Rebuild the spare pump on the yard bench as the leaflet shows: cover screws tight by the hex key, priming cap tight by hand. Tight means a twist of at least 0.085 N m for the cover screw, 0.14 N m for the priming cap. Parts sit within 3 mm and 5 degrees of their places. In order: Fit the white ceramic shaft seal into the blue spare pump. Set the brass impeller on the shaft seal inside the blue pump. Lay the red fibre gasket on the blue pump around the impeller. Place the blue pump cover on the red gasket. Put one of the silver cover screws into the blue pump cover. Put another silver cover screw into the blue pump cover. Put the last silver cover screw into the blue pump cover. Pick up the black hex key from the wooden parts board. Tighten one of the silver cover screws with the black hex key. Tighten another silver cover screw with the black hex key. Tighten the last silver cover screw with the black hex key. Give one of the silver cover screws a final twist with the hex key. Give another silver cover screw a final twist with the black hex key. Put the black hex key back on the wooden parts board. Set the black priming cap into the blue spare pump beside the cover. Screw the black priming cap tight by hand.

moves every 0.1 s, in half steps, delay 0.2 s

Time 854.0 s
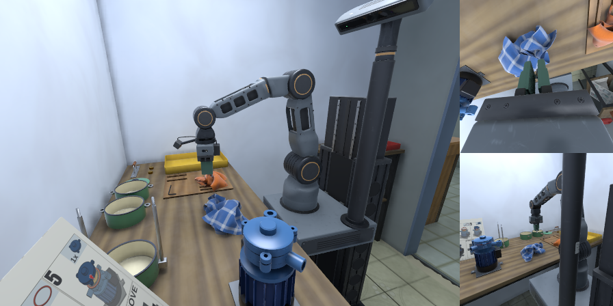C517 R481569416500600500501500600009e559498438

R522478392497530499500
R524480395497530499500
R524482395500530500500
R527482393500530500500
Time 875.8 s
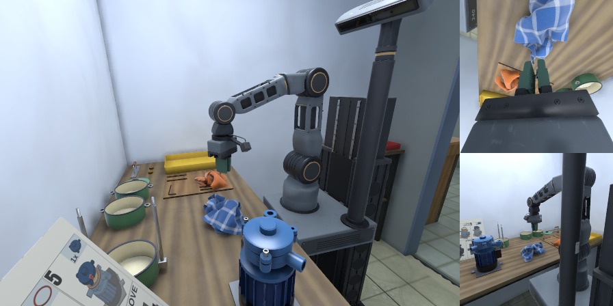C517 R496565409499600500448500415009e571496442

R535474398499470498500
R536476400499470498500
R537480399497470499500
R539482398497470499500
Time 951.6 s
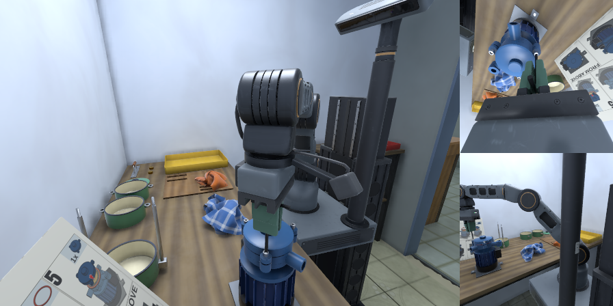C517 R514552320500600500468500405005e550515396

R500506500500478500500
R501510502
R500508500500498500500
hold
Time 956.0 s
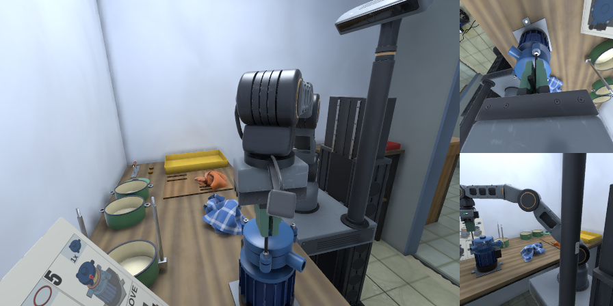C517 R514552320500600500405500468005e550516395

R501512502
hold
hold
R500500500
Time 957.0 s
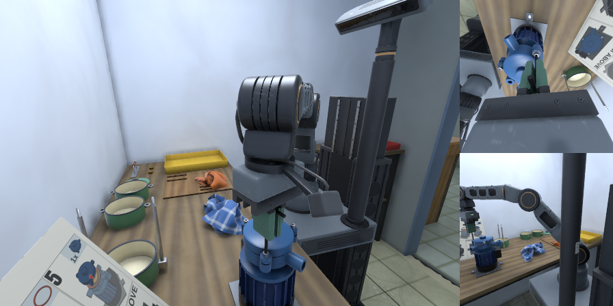C517 R514554320500600500409500458005e550515396

R500500500500602500500
R500500500500602500500
R500500500500604500500
R500500500500604500500
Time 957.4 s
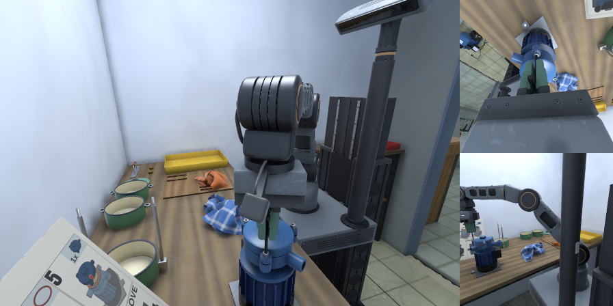C517 R514554320500600500405500531005e550515396

R500500500500604500500
R501500502500602500500
R501500502500602500500
R501500502500602500500
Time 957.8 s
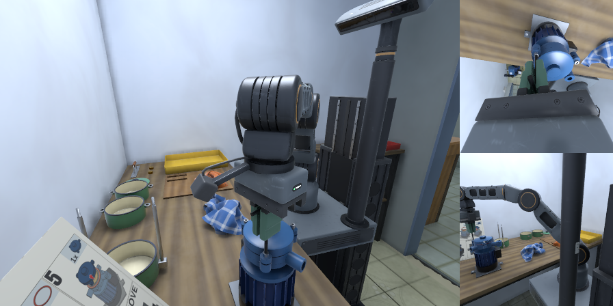C517 R514554320500600500454500589005e550515396

R500500500500602500500
R500500500500604500500
R500500500500604500500
R501500502500602500500
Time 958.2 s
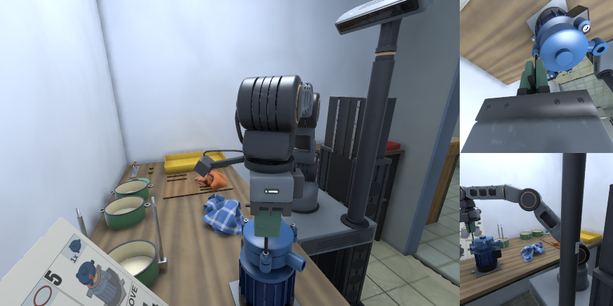C517 R514554320500600500528500596005e550515396

R501500502500604500500
R500498500500596500500
R500488500502560499500
R504478502500520500500
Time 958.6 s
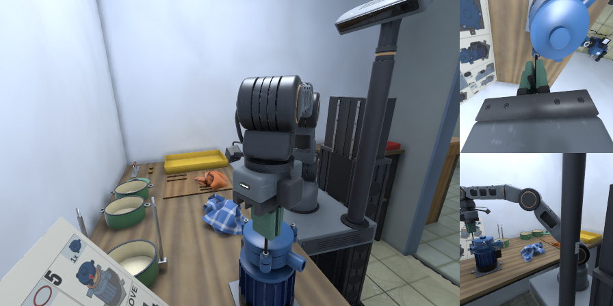C517 R514554320500600499587500550005e550515396

R514476515498488501500
R526482529500468500500
R543490544500462500500
R555494558500462500500
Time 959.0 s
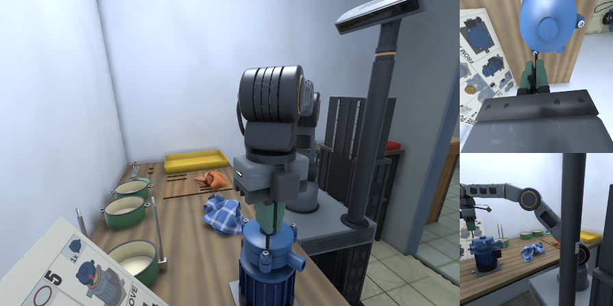C517 R516550322500600500591500541005e552512399

R556498562500462500500
R548504553502462499500
R531508533502462499500
R515506517502456499500
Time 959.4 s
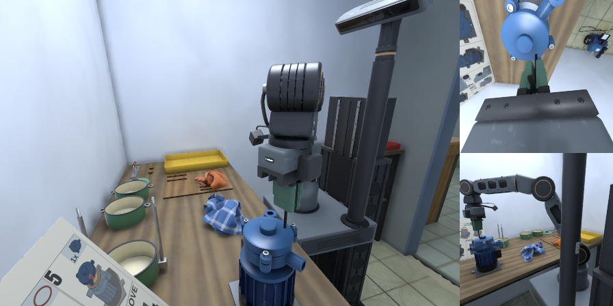C517 R527549334500600499576501565005e560503413

R505504504500434500500
R501502502500412500500
R501500502500400500500
R500500500499398498500
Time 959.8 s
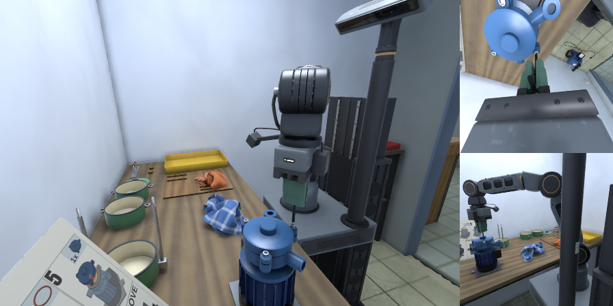C517 R531551337500600500542500591005e561502416

R499498498499398498500
R499498498500398500500
R500500500500398500500
R501500502500396500500
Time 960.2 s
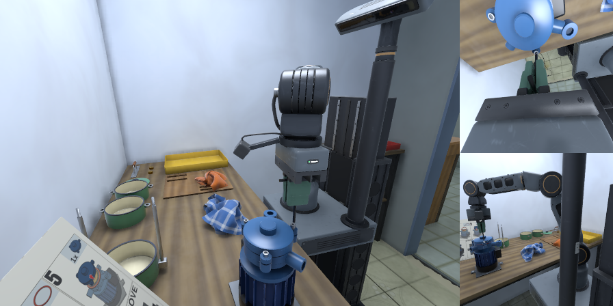C517 R531551337500600499468501595005e561502416

R498500501500398500500
R500500500500398500500
R500500500500398500500
R500500500500396500500
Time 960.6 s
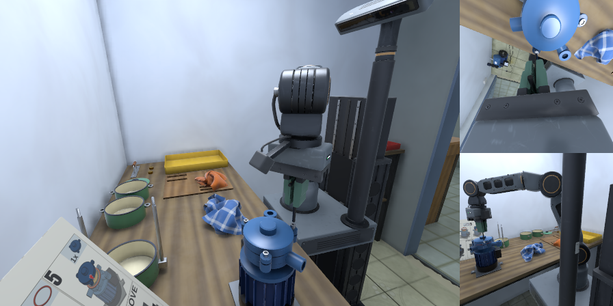C517 R531551337500600500412500547005e561502416

R500500500500398500500
R500500500500396500500
R500500500500396500500
R500500500500396500500
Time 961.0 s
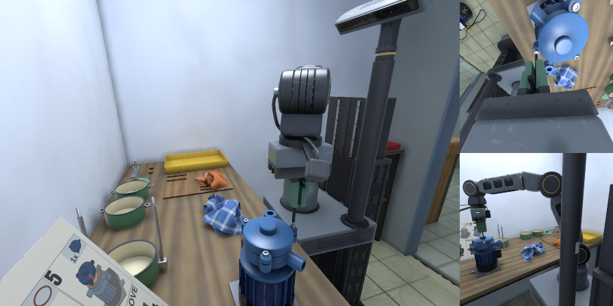C517 R531551337500600500407500463005e561502416

R500500500500398500500
R501498502500406500500
R501498502500440500500
R500500500500478500500
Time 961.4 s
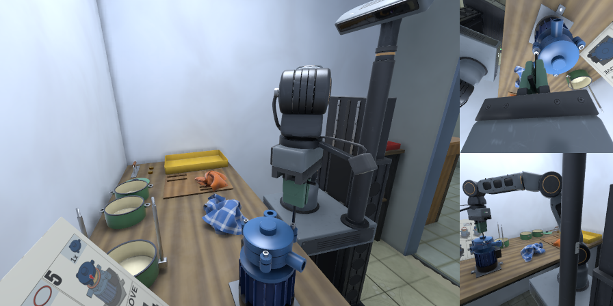C517 R531551337500600500450500413005e561502416

hold
R500500500
hold
hold
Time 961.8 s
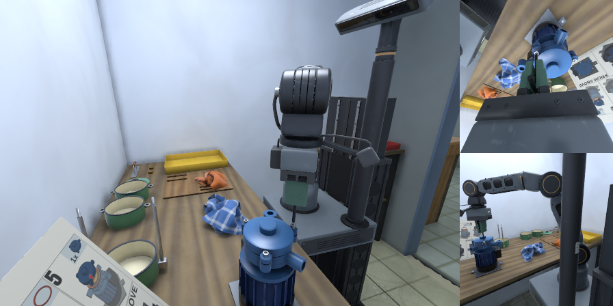C517 R531551337500600500466500406005e561502416

R500502500
R500506500
R500510500
R500512500
R499508498
R500504500499498498500
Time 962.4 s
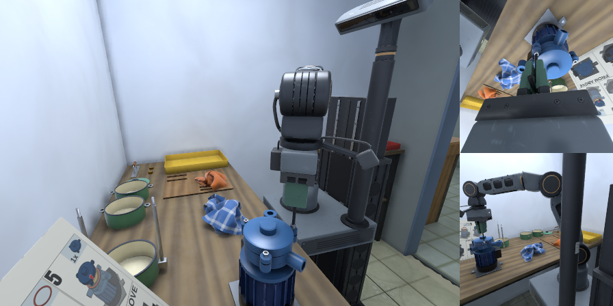C517 R531552337500600500466500406005e561502416

hold
hold
hold
R500500500500546500500
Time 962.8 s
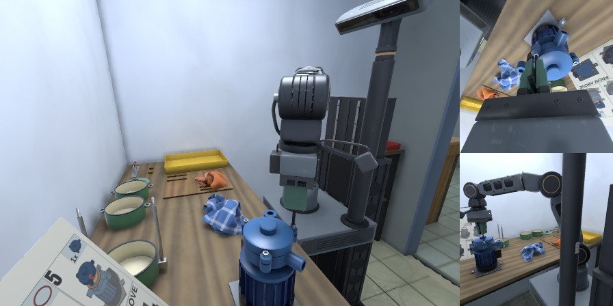C517 R531553337500600500467500406005e561502416

R500500500500592500500
R500500500500612500500
R500500500500612500500
R500500500500612500500
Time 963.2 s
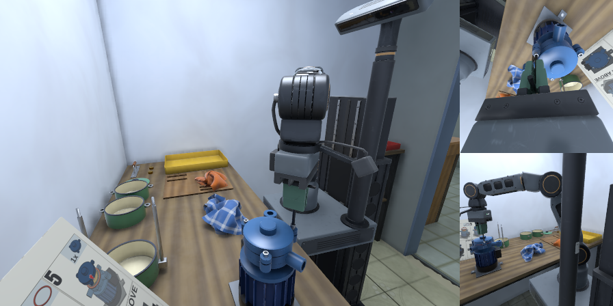C517 R531553337500600500430500429005e561502416

R500500500500610500500
R500500500500610500500
R500500500500612500500
R500500500500612500500
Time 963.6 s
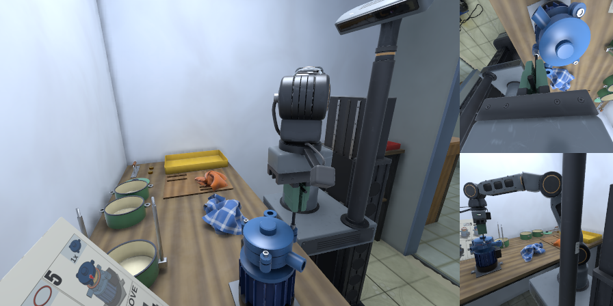C517 R531553337500600500400500503005e561502416

R500500500500612500500
R500500500500612500500
R500500500500612500500
R501500502500610500500
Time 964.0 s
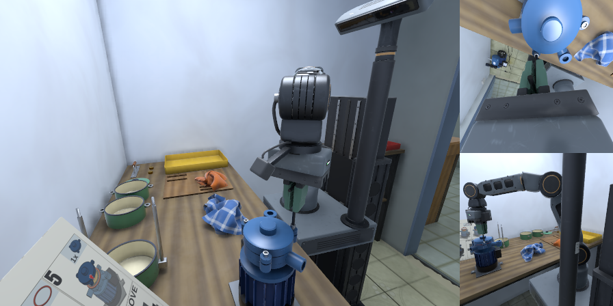C517 R531553337500600500436500577005e561502416

R501500502500612500500
R501500502500612500500
R501500502500612500500
R501500502500610500500
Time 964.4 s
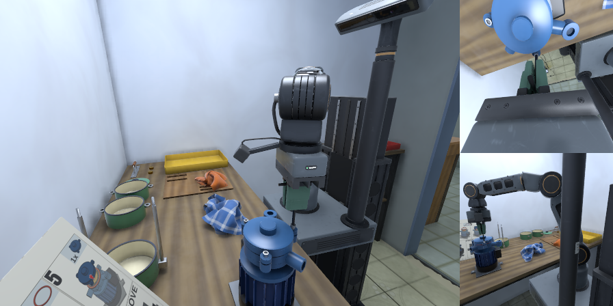C517 R531553337500600500513500599005e561502416

R500500500500610500500
R500500500500612500500
R500500500500604500500
R501494502500566500500
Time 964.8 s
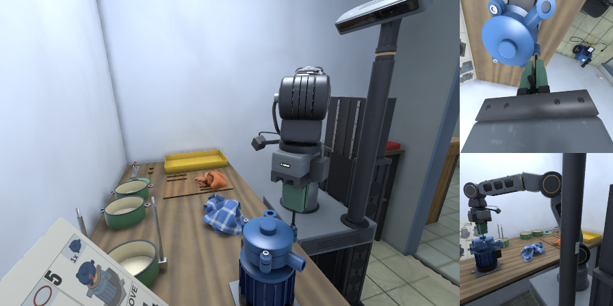C517 R531553337500600500582500557005e561502416

R501490502500516500500
R500488500500458500500
R500494500500412500500
R499500498500392500500
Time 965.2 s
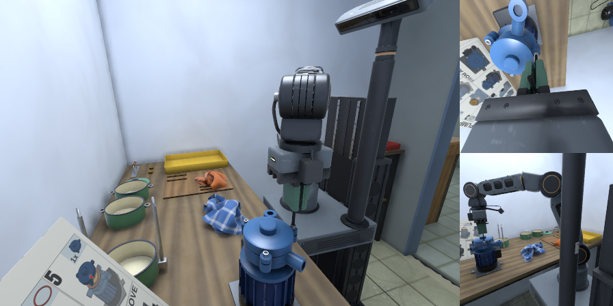C517 R531552337500600500596500527005e561502416

R500500500499390498500
R500500500499390498500
R498500501500390500500
R500500500500388500500
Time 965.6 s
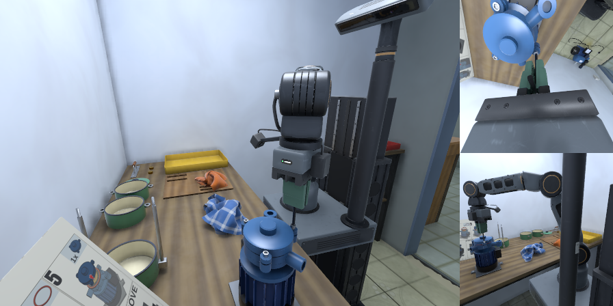C517 R531552337500600500549500587005e561502416

R500500500500388500500
R500500500500388500500
R500498500500388500500
R500500500500388500500
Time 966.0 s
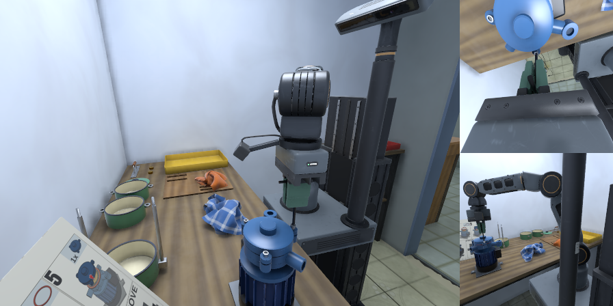C517 R531552337500600500469500595005e561502416

R500500500500388500500
R500500500500388500500
R500498500500388500500
R500500500500388500500
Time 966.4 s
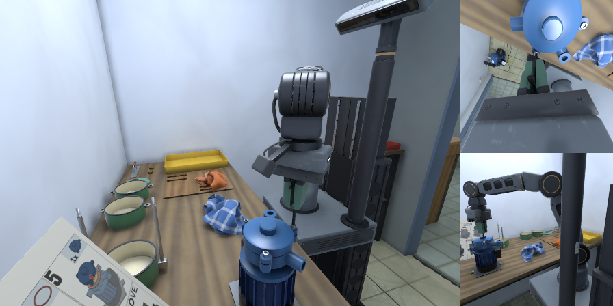C517 R531552337500600500409500541005e561502416

R500500500500388500500
R500500500500388500500
R500500500500390500500
R500500500500388500500
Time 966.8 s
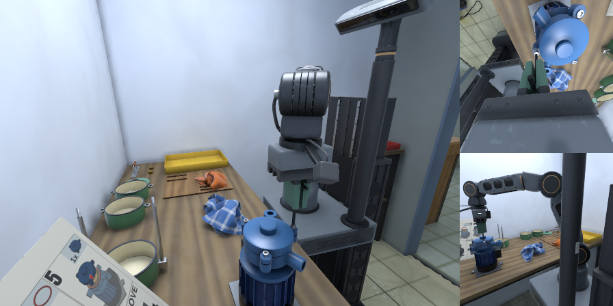C517 R531552337500600500408500460005e561502416

R500500500500392500500
R500500500500420500500
R500500500500450500500
R500506500500478500500
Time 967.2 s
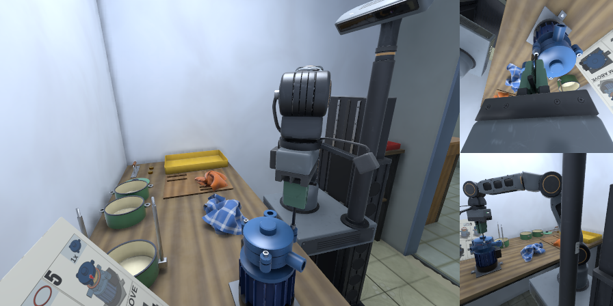C517 R531552337500600500464500407005e561502416

R500510500
R500508500
R500504500
hold
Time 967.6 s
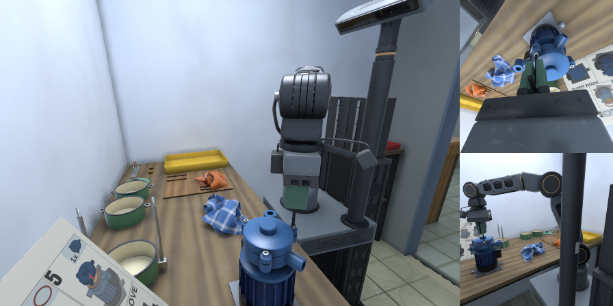C517 R531553337500600500479500402005e561502415

hold
R500500500500544500500
R500500500500592500500
R500500500500610500500
R500500500500612500500
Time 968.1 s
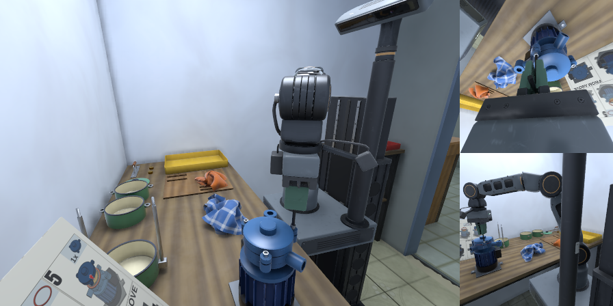C517 R531553337500600500458500409005e561502415

R500500500500610500500
R500500500500610500500
R500500500500612500500
R500500500500612500500
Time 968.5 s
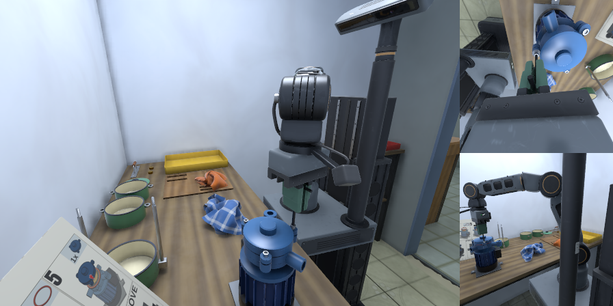C517 R531553337500600500405500470005e561502415

R500500500500612500500
R500500500500612500500
R501500502500612500500
R501500502500610500500
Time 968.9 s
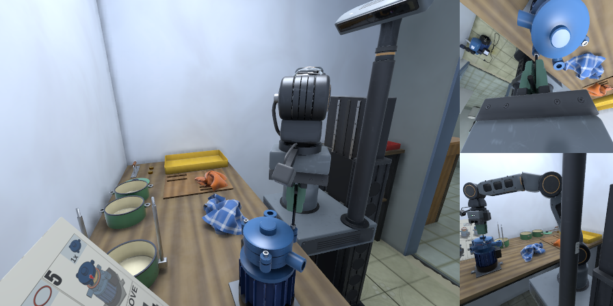C517 R531553337500600500414500551005e561502415

R501500502500610500500
R501500502500612500500
R501500502500612500500
R501500502500612500500
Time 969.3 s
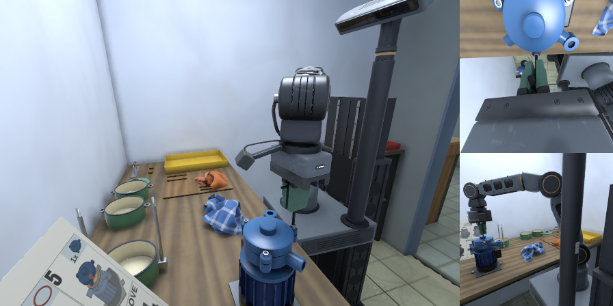C517 R531553337500600500479500598005e561502416

R500500500500612500500
R500500500500612500500
R500500500500610500500
R500500500500604500500
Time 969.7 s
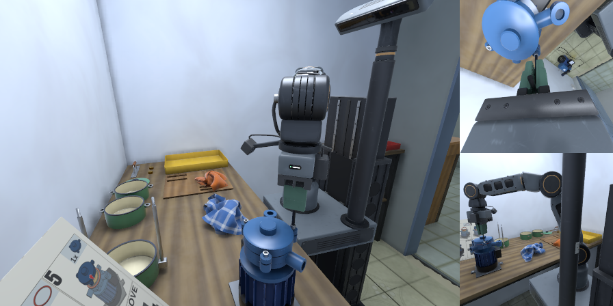C517 R531553337500600500558500581005e561502416

R500494500500566500500
R500490500500516500500
R501490502500458500500
R500496500500414500500
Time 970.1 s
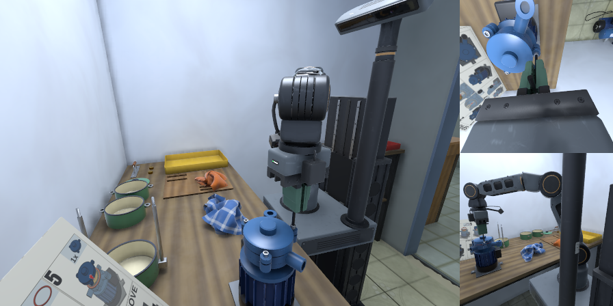C517 R531553337500600500594500535005e561502416

R500498500500392500500
R500500500499388498500
R500500500499390498500
R500500500500390500500
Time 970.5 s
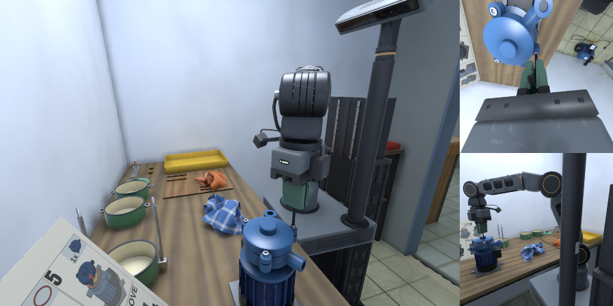C517 R531552337500600500555500583005e561502416

R500500500500388500500
R500498500500388500500
R497498499500388500500
R500500500500390500500
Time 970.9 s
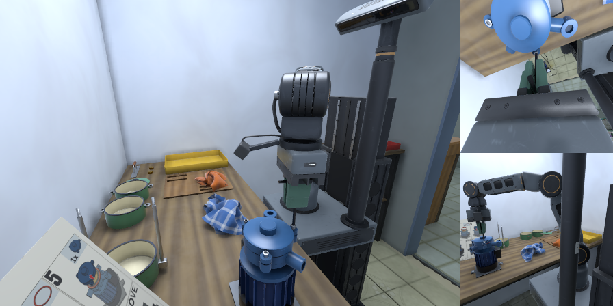C517 R531552337500600500476500597005e561502416

R500500500500390500500
R500500500500388500500
R500500500500388500500
R500500500500388500500
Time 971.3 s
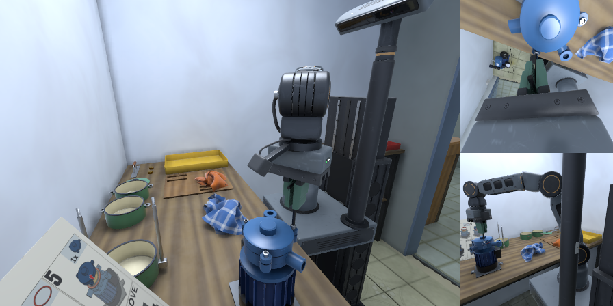C517 R531552337500600500412500548005e561502416

R500500500500388500500
R500500500500388500500
R500500500500390500500
R500500500500388500500
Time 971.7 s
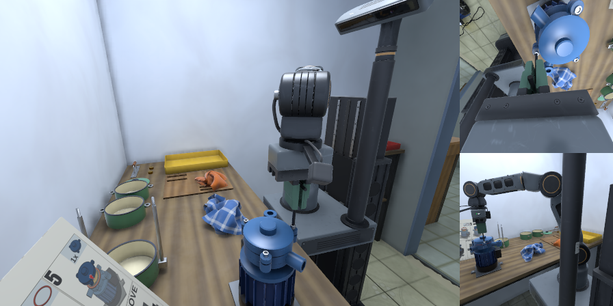C517 R531552337500600500406500467005e561502416

R500498500500388500500
R500498500500392500500
R501500502500420500500
R501502502500452500500
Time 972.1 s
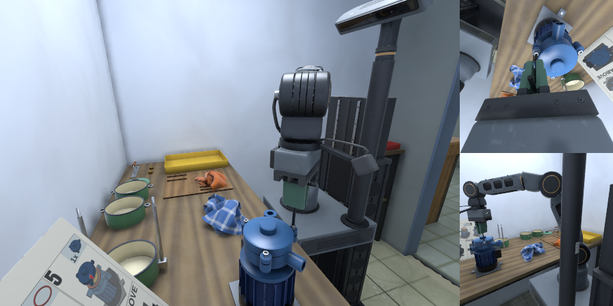C517 R531552337500600500460500408005e561502416

R500506500500478500500
R500510500500492500500
R500508500
R500504500
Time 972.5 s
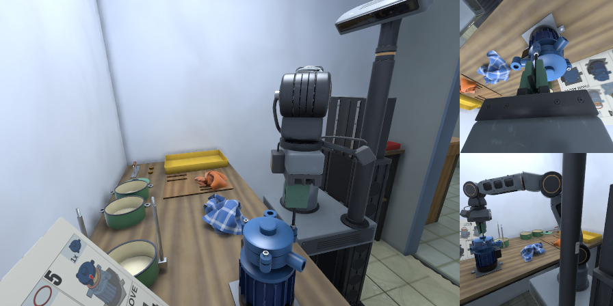C517 R531553337500600500492500400005e561502416

hold
hold
R500500500499546498500
R500500500500592500500
R500500500500610500500
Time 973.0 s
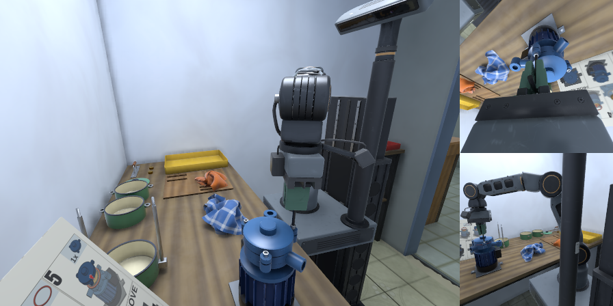C517 R531553337500600500488500401005e561502416

R500500500500610500500
R500500500500610500500
R500500500500612500500
R500500500500612500500
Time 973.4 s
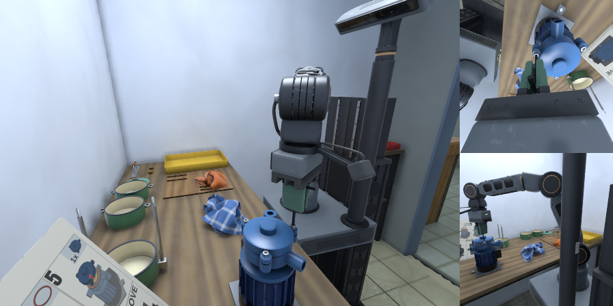C517 R531553337500600500420500440005e561502416

R500500500500610500500
R500500500500612500500
R500500500500612500500
R500500500499610498500
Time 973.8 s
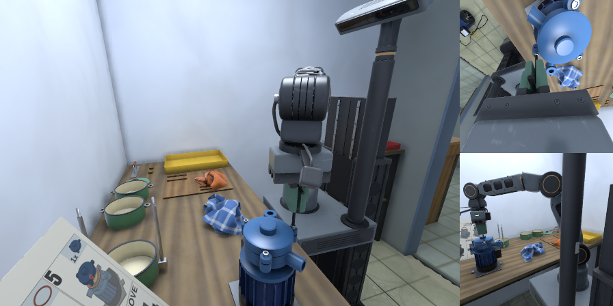C517 R531553337500600500402500519005e561502415

R500500500499612498500
R501500502500612500500
R501500502500610500500
R501500502500612500500
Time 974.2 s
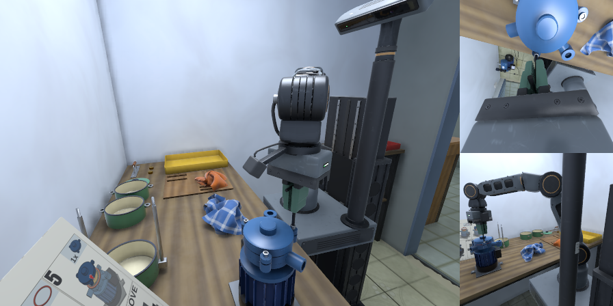C517 R531553337500600500448500585005e561502416

R500500500502612499500
R500500500502612499500
R501500502500612500500
R501500502500612500500
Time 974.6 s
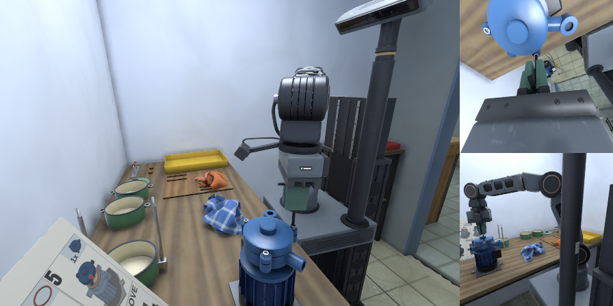C517 R531553337500600500528500596005e561502415

R501500502500604500500
R500494500500566500500
R500488500500516500500
R500488500500458500500
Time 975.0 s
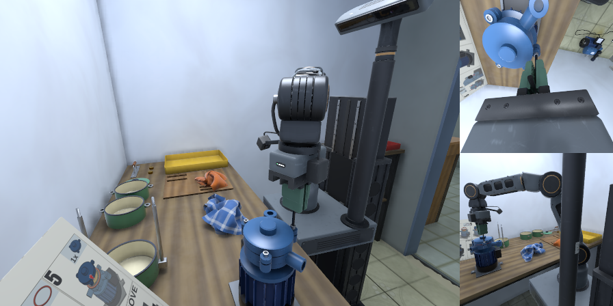C517 R531553337500600499588500547005e561502416

R500496500500412500500
R500500500500392500500
R500500500500390500500
R500500500500390500500
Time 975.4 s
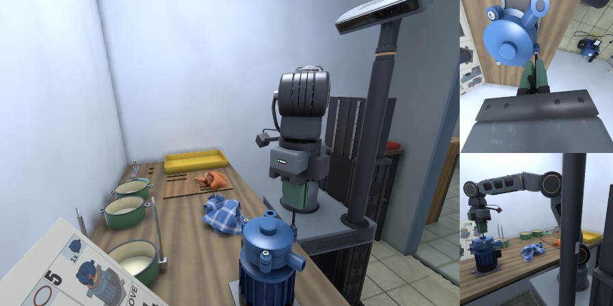C517 R531552337500600500561500579005e561502416

R500500500500390500500
R500500500500388500500
R500500500500388500500
R500500500500390500500
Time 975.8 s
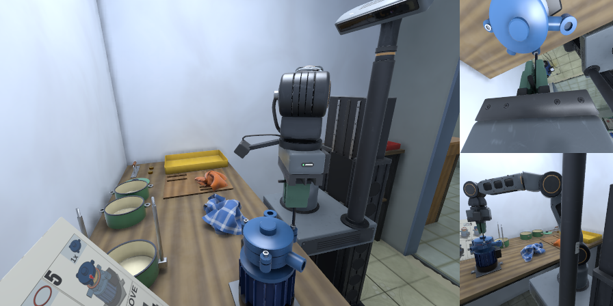C517 R531552337500600500483500599005e561502416

R500500500500388500500
R500500500500388500500
R500500500500388500500
R500500500500390500500
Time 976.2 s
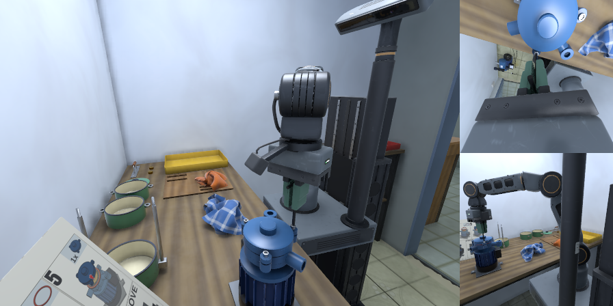C517 R531552337500600500416500554005e561502416

R500498500500388500500
R500498500500388500500
R500500500500388500500
R500500500500388500500
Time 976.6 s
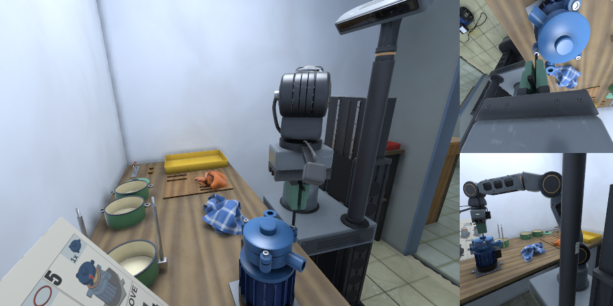C517 R531552337500600500403500474005e561502416

R500500500500390500500
R500500500500388500500
R500500500500394500500
R500500500500420500500
